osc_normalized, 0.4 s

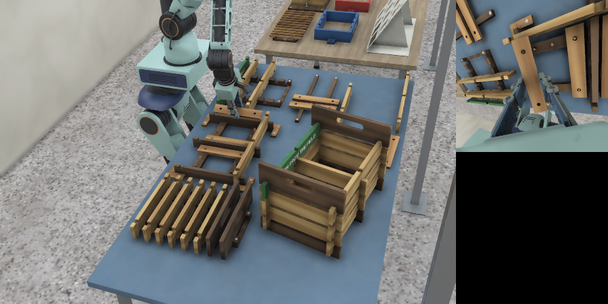R 300 -150 905, 0 40 -92, 1 -92 -40, 33. Base. Camera 898 -1630 1944, -32 73 -61, 93 35 -7

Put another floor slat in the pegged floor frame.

[-0.023, -0.008, -0.159, 0.002, -0.019, -0.012, 0.98, 0.000, 0.000, 0.000]
